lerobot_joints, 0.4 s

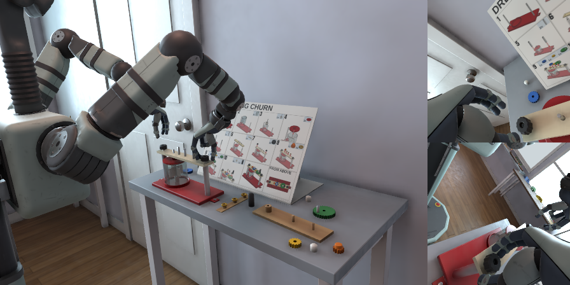R joints 139 25 18 94 -9 -60 -99, 472 -154 143, 0 1 -100, -31 95 1, 37, tips 12 15 105, 20 64 105, 5 64 105, -8 34 55. L joints 146 4 57 111 70 -13 32, 475 73 186, 0 0 -100, -89 -46 0, 38, tips 12 -14 104, 20 -64 106, 5 -65 105, -8 -34 55. Torso joints 680. Base. Camera -184 -902 469, 66 70 -27, 72 -69 -7
{"right_j1.pos": 139.4, "right_j2.pos": 25.4, "right_j3.pos": 18.3, "right_j4.pos": 93.9, "right_j5.pos": -9.4, "right_j6.pos": -60.3, "right_j7.pos": -99.1, "right_grip.pos": 45, "right_thumb_x.pos": 12.3, "right_thumb_y.pos": 14.5, "right_thumb_z.pos": 104.8, "right_index_x.pos": 19.6, "right_index_y.pos": 63.7, "right_index_z.pos": 105.4, "right_middle_x.pos": 5.0, "right_middle_y.pos": 63.6, "right_middle_z.pos": 105.4, "right_ring_x.pos": -8.2, "right_ring_y.pos": 33.8, "right_ring_z.pos": 55.1, "left_j1.pos": 145.7, "left_j2.pos": 4.4, "left_j3.pos": 56.9, "left_j4.pos": 110.6, "left_j5.pos": 69.7, "left_j6.pos": -13.2, "left_j7.pos": 32.1, "left_grip.pos": 48, "left_thumb_x.pos": 12.4, "left_thumb_y.pos": -13.5, "left_thumb_z.pos": 104.1, "left_index_x.pos": 20.1, "left_index_y.pos": -64.5, "left_index_z.pos": 105.9, "left_middle_x.pos": 4.8, "left_middle_y.pos": -64.7, "left_middle_z.pos": 105.3, "left_ring_x.pos": -8.3, "left_ring_y.pos": -33.6, "left_ring_z.pos": 55.2, "t1.pos": 680.1, "forward.pos": 0.0, "left.pos": 0.0, "turn_left.pos": 0.0}

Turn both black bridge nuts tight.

{"right_j1.pos": 131.0, "right_j2.pos": 11.8, "right_j3.pos": 15.3, "right_j4.pos": 77.2, "right_j5.pos": -23.3, "right_j6.pos": -87.2, "right_j7.pos": -123.1, "right_grip.pos": 45, "right_thumb_x.pos": 12.1, "right_thumb_y.pos": 14.6, "right_thumb_z.pos": 104.8, "right_index_x.pos": 19.3, "right_index_y.pos": 64.0, "right_index_z.pos": 105.9, "right_middle_x.pos": 4.9, "right_middle_y.pos": 63.5, "right_middle_z.pos": 105.4, "right_ring_x.pos": -8.2, "right_ring_y.pos": 33.8, "right_ring_z.pos": 55.2, "left_j1.pos": 143.5, "left_j2.pos": 1.5, "left_j3.pos": 56.3, "left_j4.pos": 110.6, "left_j5.pos": 69.4, "left_j6.pos": -12.3, "left_j7.pos": 36.9, "left_grip.pos": 48, "left_thumb_x.pos": 12.5, "left_thumb_y.pos": -13.5, "left_thumb_z.pos": 104.0, "left_index_x.pos": 20.1, "left_index_y.pos": -64.4, "left_index_z.pos": 105.9, "left_middle_x.pos": 4.9, "left_middle_y.pos": -64.2, "left_middle_z.pos": 104.9, "left_ring_x.pos": -8.3, "left_ring_y.pos": -33.6, "left_ring_z.pos": 55.1, "t1.pos": 681.1, "forward.pos": 0.0, "left.pos": -0.1, "turn_left.pos": 0.0}
